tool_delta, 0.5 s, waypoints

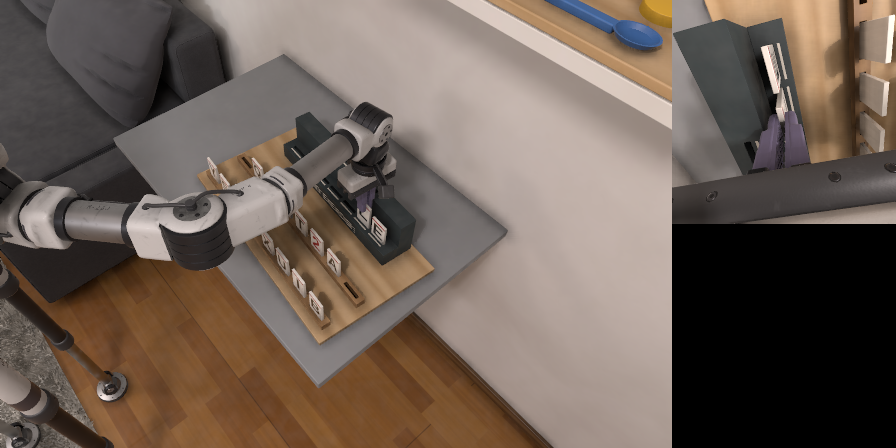R 59 874 695, 0 100 0, -82 0 -58, 5. Base. Camera 987, 0 81 59, 100 0 0

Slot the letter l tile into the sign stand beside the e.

R500500513500500501495 B500500500
